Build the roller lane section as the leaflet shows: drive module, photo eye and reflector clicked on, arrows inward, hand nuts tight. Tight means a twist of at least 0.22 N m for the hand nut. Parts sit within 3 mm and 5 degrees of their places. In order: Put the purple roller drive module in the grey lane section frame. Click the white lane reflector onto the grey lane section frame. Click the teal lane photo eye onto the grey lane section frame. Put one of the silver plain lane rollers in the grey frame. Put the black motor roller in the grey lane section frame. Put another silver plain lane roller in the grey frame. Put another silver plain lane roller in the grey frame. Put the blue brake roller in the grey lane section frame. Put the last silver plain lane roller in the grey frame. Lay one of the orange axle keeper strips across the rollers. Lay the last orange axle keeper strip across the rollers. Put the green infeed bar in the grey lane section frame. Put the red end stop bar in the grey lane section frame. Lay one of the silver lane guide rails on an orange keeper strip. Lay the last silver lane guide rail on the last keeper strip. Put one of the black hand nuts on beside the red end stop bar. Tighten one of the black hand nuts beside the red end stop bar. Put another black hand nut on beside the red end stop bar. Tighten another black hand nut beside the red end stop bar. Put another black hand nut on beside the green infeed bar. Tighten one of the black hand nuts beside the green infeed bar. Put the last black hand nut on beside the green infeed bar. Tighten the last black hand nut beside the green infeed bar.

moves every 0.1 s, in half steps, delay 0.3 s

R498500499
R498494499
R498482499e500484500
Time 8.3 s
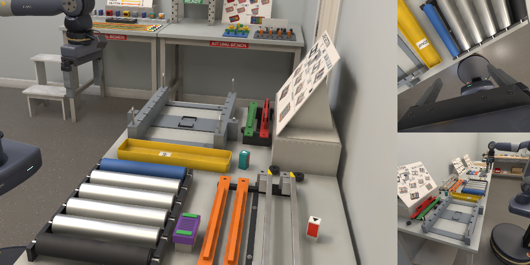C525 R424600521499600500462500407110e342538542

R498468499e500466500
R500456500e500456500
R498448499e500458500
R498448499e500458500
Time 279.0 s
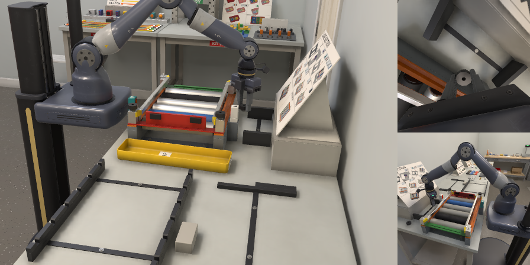C525 R545651624500600500569500428032e474546625

R492470556500414500500
R492470556502412501500
R489474557502412501500
R489476557500412500500
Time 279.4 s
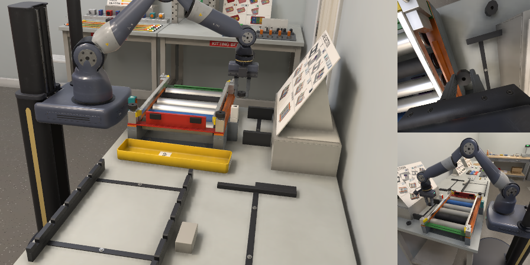C525 R543641639499600500600501494032e470541632

R489474557500412500500
R491474557500412500500
R489476561500412500500
R489478566500412500500
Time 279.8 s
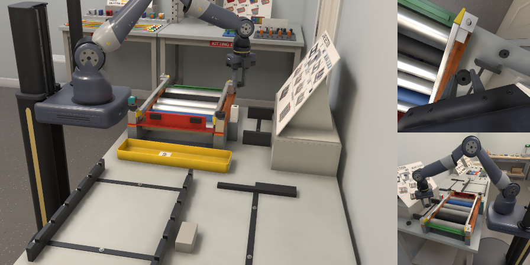C525 R542636651499600500582501557032e468539638

R489482566502418501500
R489486561502426501500
R491498553501440498500
R492512540501460498500
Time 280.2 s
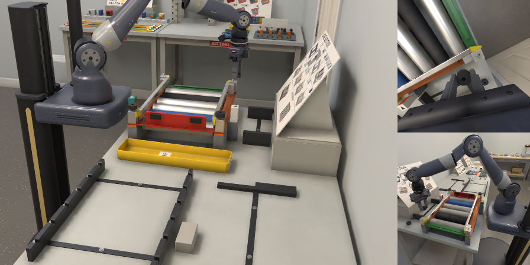C525 R540631665499600499531501595032e466538644

R495514524502476501500
R498506510
hold
hold
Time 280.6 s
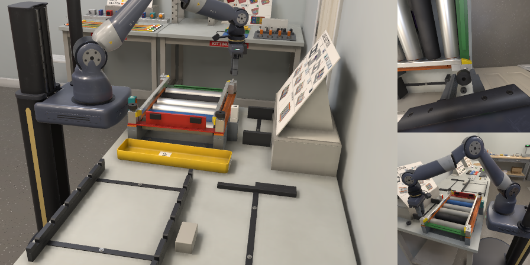C525 R539632675499600499494501600032e465540649

R495510497
R495520497498502499500
R496524498
R496522498
R496514498
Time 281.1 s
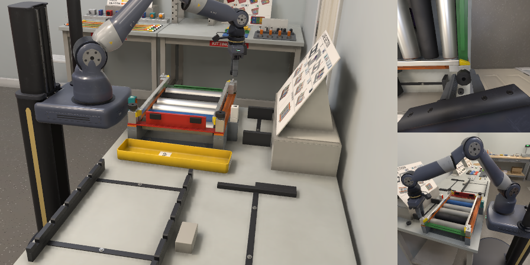C525 R538634677499600500490500599032e466540650

hold
hold
R496506500500512500500
R496506500500528500500
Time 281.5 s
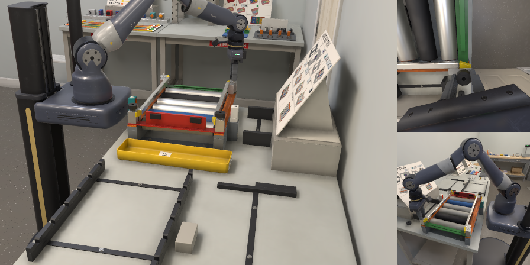C525 R538637677499600499490501600032e467542651

R496506500500562500500
R496506500500592500500
R496506500500606500500
R496506500500608500500
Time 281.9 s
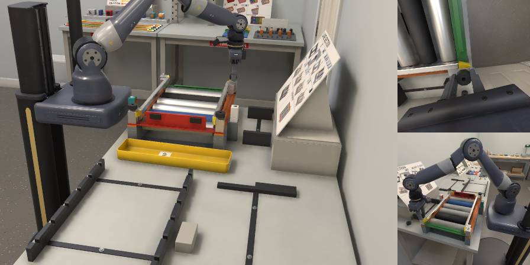C525 R538637677499600499506501600032e467542651

R496504500500610500500
R497504501502612501500
R497504501502612501500
R497504501500610500500
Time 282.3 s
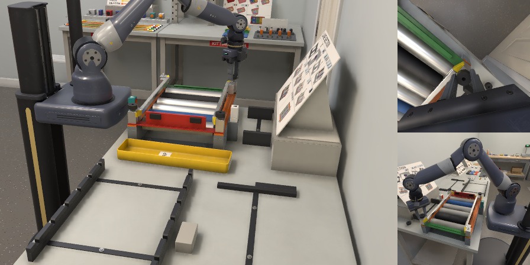C525 R538637677499600499574501567032e467542651

R497504501500608500500
R498504499500612500500
R496504498502612501500
R496504498503610499500
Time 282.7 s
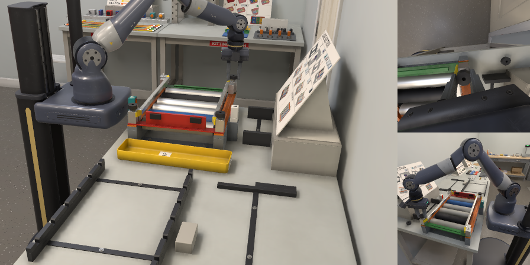C525 R538637677499600499600501503031e467542651

R496504498500612500500
R496504498500612500500
R496502498501610498500
R496502500501610498500
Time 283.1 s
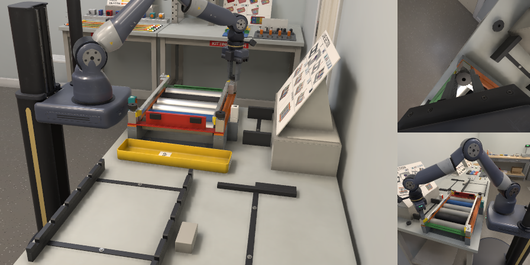C525 R538638677499600499563500422031e467542651

R496502500500608500500
R496502500500610500500
R496502500501612498500
R496502500501610498500
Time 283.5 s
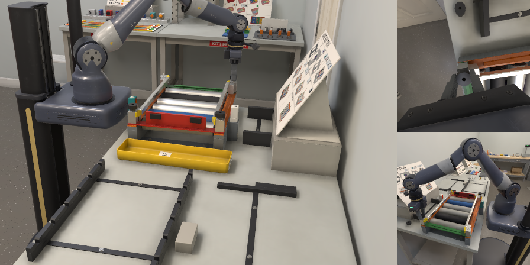C525 R538638677499600499486499401031e467542651

R496502500500610500500
R496502500500610500500
R496502500500610500500
R496502500500610500500
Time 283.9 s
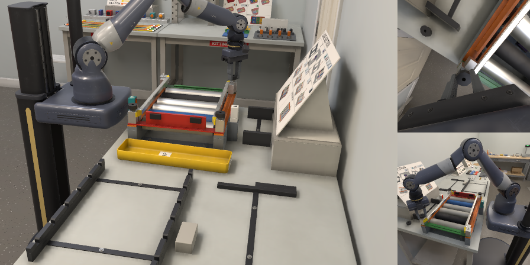C525 R538638676500600499424499435031e467542651

R496502500500610500500
R497502501500610500500
R497500501500612500500
R497500501500604500500
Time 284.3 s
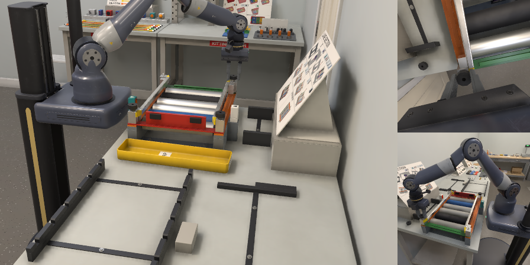C525 R538638676499600499402500519031e467542651

R497500501500564500500
R497500501500526500500
hold
hold
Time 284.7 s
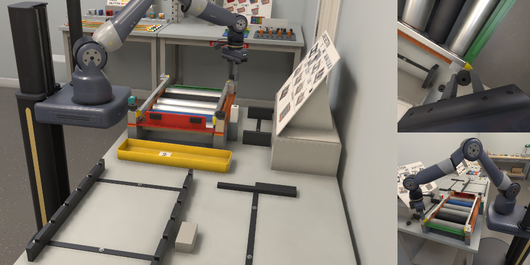C525 R538638676499600499442500581031e467542651

R497500501500488500510
R497498501500472500508
R497498501500440500500
R499496497500408500500
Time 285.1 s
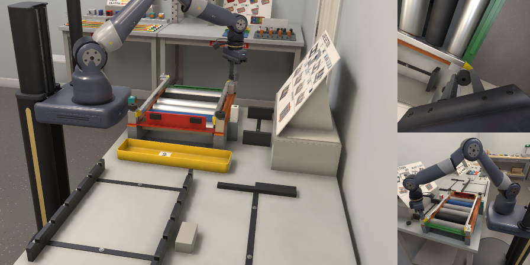C525 R538638676499600499445500584031e467542651

R499498497502394501500
R499498497502394501500
R496498498500392500500
R496498498500390500500
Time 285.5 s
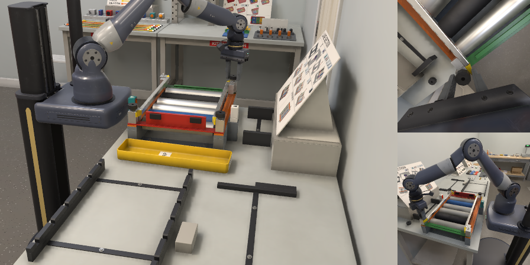C525 R538638677499600499411500545039e467542651

R498498499500394500500
R499498497500394500500
R496498498500392500500
R496498498500394500500
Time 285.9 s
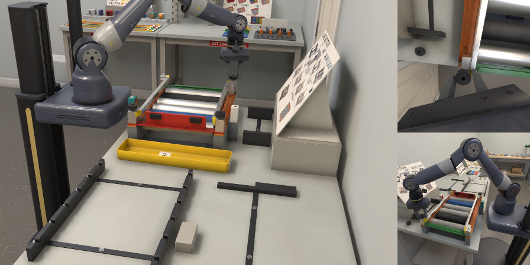C525 R538638677499600499403499476039e467542651

R498498499500394500500
R499498497500392500500
R499498497500392500500
R497498496500390500500
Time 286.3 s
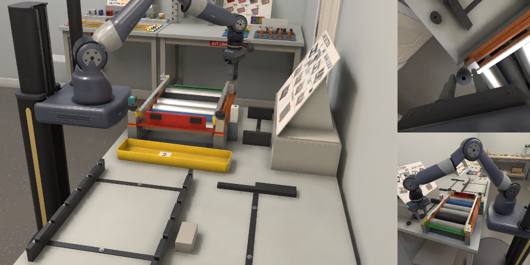C525 R538638677500600499459499409039e467541651

R498496499500392500500
R498496499500392500500
R498498499500392500500
R497500496499390502500
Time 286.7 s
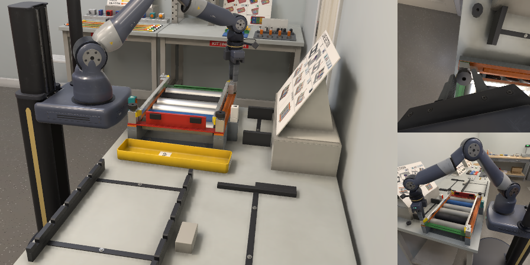C525 R538638677500600499537499407039e467541651

R497498496500392500500
R496498498500392500500
R496498498500394500500
R498498499500392500500
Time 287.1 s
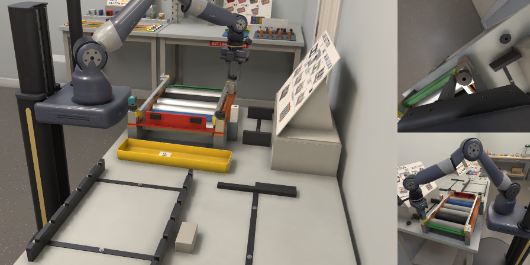C525 R538638677499600499588500453039e467542651

R499498497500392500500
R499498497500392500500
R498498499500392500500
R496498498500400500500
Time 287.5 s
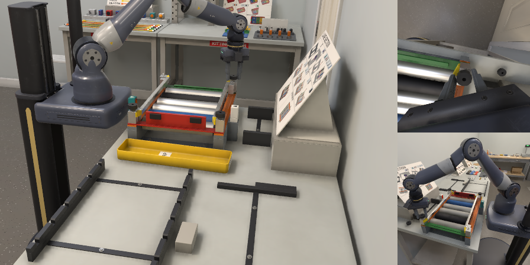C525 R538638677499600500591501541039e467542651

R496498498500436500500
hold
hold
R499498497500500500500
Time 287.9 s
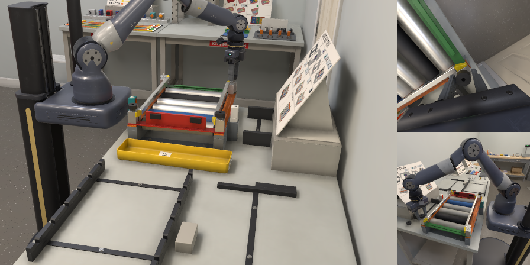C525 R538638677499600499539501592039e467542651

hold
hold
R496498498501512498461
R496498498501528498500
R496498498500560500500
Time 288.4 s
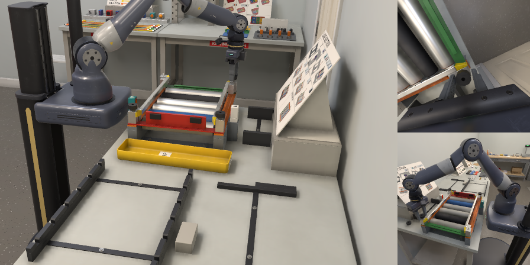C525 R538638677499600499535501594039e467542651

R498498499500592500500
R498498499500604500500
R498498499500608500500
R498498499500608500500
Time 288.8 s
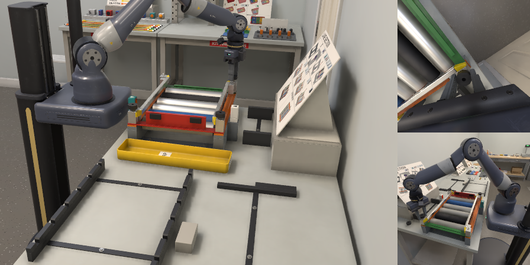C525 R538638677499600499557501582032e467542651

R496498498500608500500
R496498498501610498500
R496498498500608500500
R496498498500608500500
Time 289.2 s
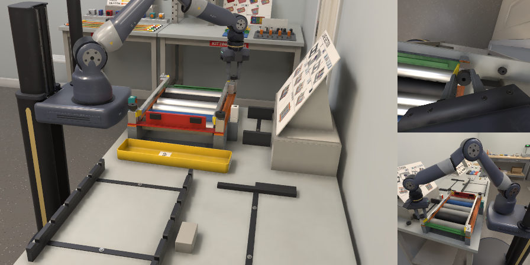C525 R538638677499600499596501528032e467542651

R496498498501608498500
R496498498500608500500
R496498498500606500500
R496498498500608500500
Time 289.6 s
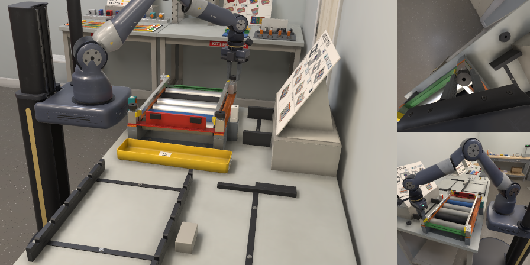C525 R538638677499600499581500441032e467542651

R496498500500610500500
R496498500500610500500
R496498500500608500500
R496498500500606500500
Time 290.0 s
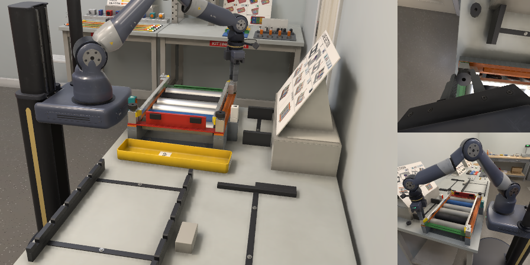C525 R538638677499600500514500401032e467542651

R496498500500608500500
R496498500500608500500
R496498500500608500500
R496498500500608500500
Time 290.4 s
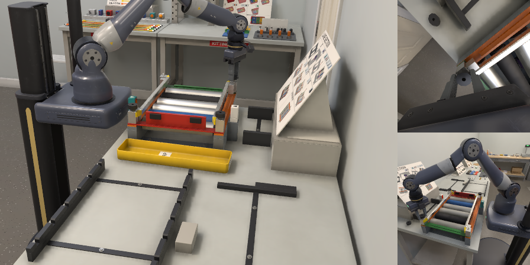C525 R538638676499600500445499416032e467542651

R497498501500608500500
R497498501500608500500
R497498501500608500500
R497498501500608500500
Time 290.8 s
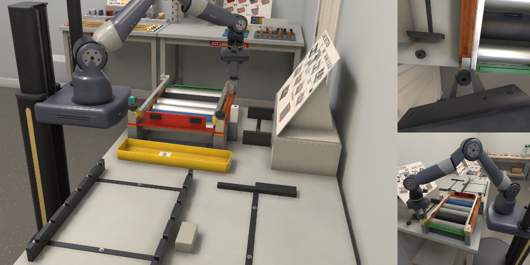C525 R538638676500600499400499491032e467542651

R497498501500602500500
R497498501500564500500
R497498501500524500500
hold
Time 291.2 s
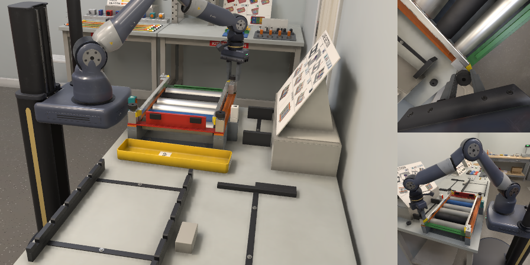C525 R538638676499600499424500565032e467542651

hold
R497498501500488500510
R497498501500470500507
R497498501500438500500
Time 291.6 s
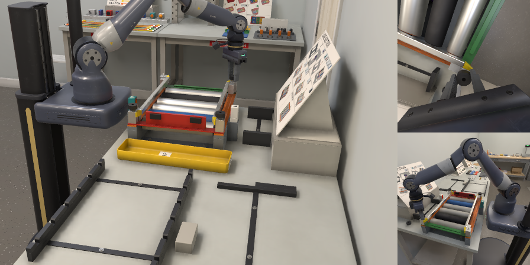C525 R538638676499600499447500584032e467542651

R499498497500408500500
R499498497500394500500
R499498497500392500500
R498498499500392500500
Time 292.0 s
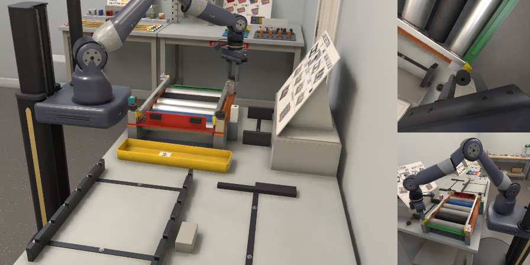C525 R538638677499600499428500569039e467542651

R496498498500392500500
R496498498500392500500
R499496497500392500500
R499498497500390500500
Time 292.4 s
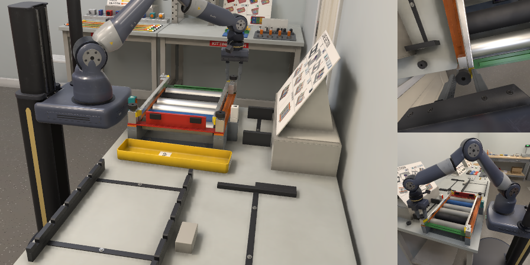C525 R538638677500600499400499497039e467542651

R497498496500390500500
R496498498500394500500
R498498499500392500500
R498498499499392502500
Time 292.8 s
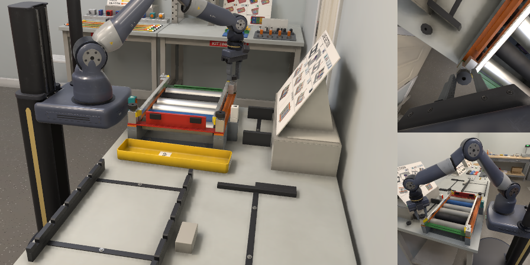C525 R538638677500600499427499432039e467542651

R499498497499394502500
R499498497500392500500
R496498498500392500500
R496498498500392500500
